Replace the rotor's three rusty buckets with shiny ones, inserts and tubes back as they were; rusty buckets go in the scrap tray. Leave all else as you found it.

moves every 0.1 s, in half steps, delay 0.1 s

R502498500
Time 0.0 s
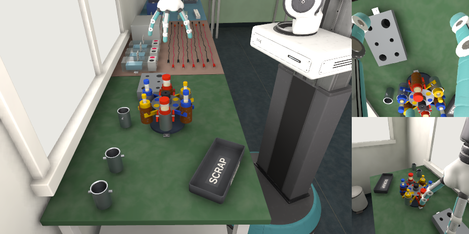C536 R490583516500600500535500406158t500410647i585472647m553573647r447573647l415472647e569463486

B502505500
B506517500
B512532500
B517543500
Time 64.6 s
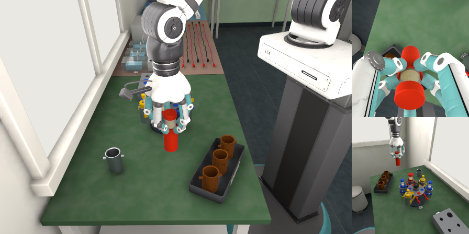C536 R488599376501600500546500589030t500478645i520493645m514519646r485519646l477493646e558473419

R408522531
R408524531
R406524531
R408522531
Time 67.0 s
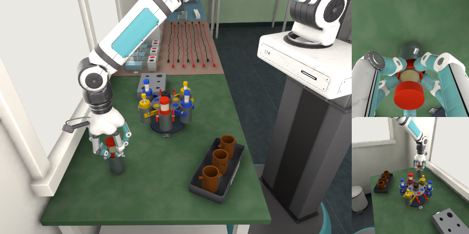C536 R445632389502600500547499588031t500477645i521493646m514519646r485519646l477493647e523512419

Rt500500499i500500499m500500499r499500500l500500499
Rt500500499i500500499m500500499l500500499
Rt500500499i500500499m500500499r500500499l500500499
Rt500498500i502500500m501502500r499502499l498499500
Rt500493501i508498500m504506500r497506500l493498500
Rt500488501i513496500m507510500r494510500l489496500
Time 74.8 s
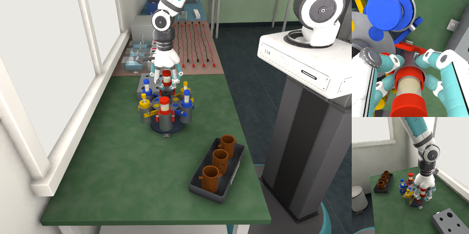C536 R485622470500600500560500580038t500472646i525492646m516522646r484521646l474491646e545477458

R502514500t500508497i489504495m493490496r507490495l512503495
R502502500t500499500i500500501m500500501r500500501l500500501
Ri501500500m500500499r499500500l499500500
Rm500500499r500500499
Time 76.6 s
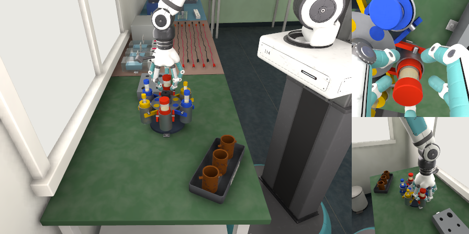C536 R484618470499600500559500580058t500463646i536489646m522530646r478530646l465488646e547475457

R506406500t500491500i509497500m506508500r494508500l491497500
R516404499t500489500i510497500m506509500r493509500l489497500
R530406496t500489500i511496500m507509500r493510500l489497500
R552418493t500489500i511496500m507509500r493510500l489497500
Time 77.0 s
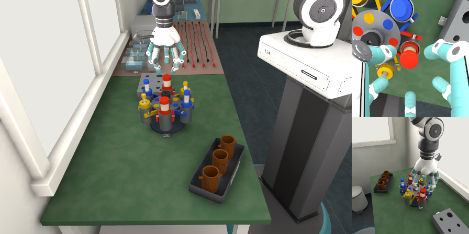C536 R486598470499600500559500580075t500454647i543486646m527537646r473537646l457486646e560467455

R570432490t500489500i512496500m507510500r493510500l489496500
R580450490t500489500i512496500m507510500r493510500l488496500
R580466490t500488500i512496500m507510500r493510500l488496500
R564478493t500488500i511496500m507510500r493510500l488496500
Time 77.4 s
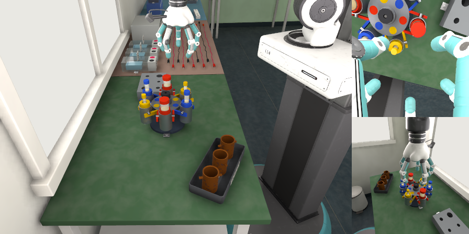C536 R499583468499600500559500580103t500440647i556482646m535548647r465548646l444482646e580459451

R544486496t500489500i511497500m507510500r493510500l489496500
R522494499t500489500i511497500m507510500r493509500l489496500
Rt500488500i511497500m507510500r493509500l489497500
Rt500489500i511496500m507509500r493509500l489497500
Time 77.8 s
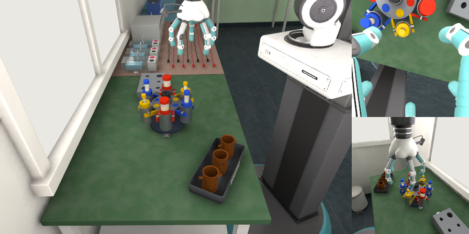C536 R510580466499600500559500580131t500426647i570477647m543560647r457560647l430477647e590457449

R498498500500500498500t500490500i511496500m507509500r493509500l489497500
R500498500t500491500i509497500m505507500r495508500l491497500
Rt500495500
hold
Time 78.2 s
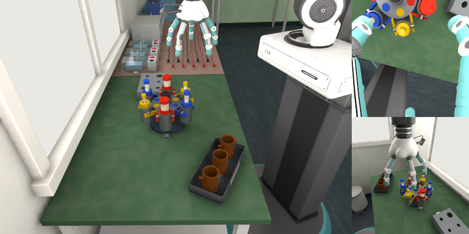C536 R509580466500600500559500580158t500412647i584473647m552571647r448571647l416473647e590457449

hold
hold
hold
hold
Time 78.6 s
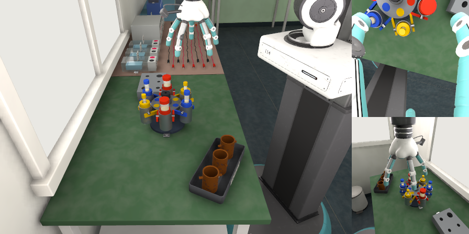C536 R509580466500600500559500580158t500410647i586472647m553573647r447573647l414472647e590457449

hold
hold
hold
hold
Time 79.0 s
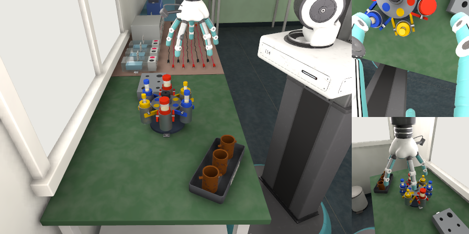C536 R509580466500600500559500580158t500410647i586472647m553573647r447573647l414472647e590457449

done
